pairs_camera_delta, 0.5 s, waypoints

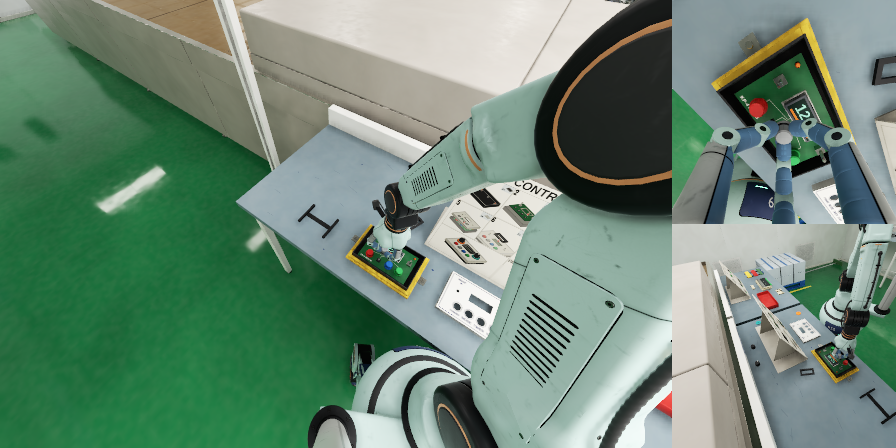R 147 76 672, 1 51 86, 99 9 -6, 15, tips 0 -16 145, 13 7 146, -13 7 146. Base. Camera 1536, 0 -51 -86

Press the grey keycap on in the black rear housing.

position x=-12 y=+19 z=-1 rotation rx=-0.5 ry=-0.2 rz=+0.2 grip=-14 thumb thumb_x=+0 thumb_y=+10 thumb_z=-5 index index_x=-13 index_y=-7 index_z=-7 middle middle_x=+14 middle_y=-8 middle_z=-8 | base forward=+0 left=+0 turn_left=+0.0
